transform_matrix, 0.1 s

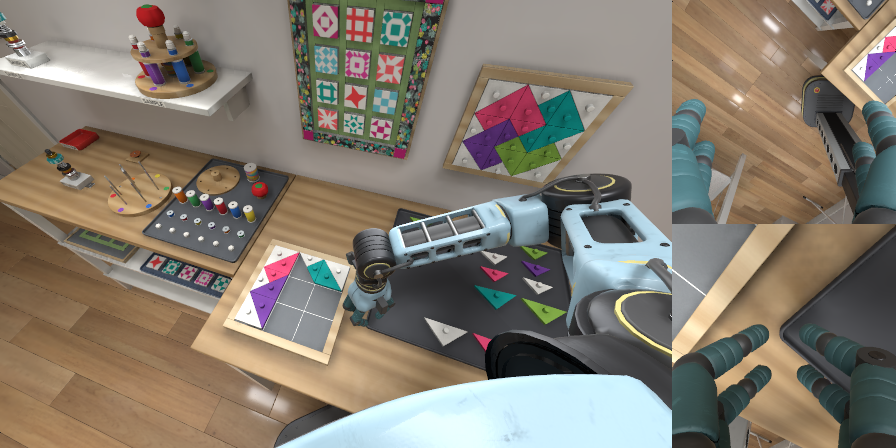R 305 -175 71, -9 -1 -100, 9 -100 0, 22, tips 18 -19 131, 19 19 132, -19 18 131, -19 -18 131. L 472 391 553, 0 0 -100, 0 -100 0, 112, tips 19 66 131, 19 -66 131, -19 -66 131, -19 66 131. Base. Head -21 52. Camera 124 -27 685, 57 -22 -79, -36 -93 0
right matrix: 0.991 0.094 -0.095 0.305 0.093 -0.996 -0.007 -0.175 -0.095 -0.002 -0.995 0.071; gripper: 0.022; thumb: 0.018 -0.019 0.131; index: 0.019 0.019 0.132; middle: -0.019 0.018 0.131; ring: -0.019 -0.018 0.131
left matrix: 1.000 -0.001 -0.003 0.472 -0.001 -1.000 -0.001 0.391 -0.003 0.001 -1.000 0.553; gripper: 0.112; thumb: 0.019 0.066 0.131; index: 0.019 -0.066 0.131; middle: -0.019 -0.066 0.131; ring: -0.019 0.066 0.131
base: 0.000 0.000 0.000
head: -0.368 0.908

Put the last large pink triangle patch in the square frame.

right matrix: 0.993 0.059 -0.107 0.262 0.058 -0.998 -0.009 -0.233 -0.107 0.003 -0.994 0.071; gripper: 0.021; ring: -0.019 -0.019 0.131
left matrix: 1.000 -0.001 -0.001 0.472 -0.001 -1.000 0.000 0.391 -0.001 0.000 -1.000 0.553
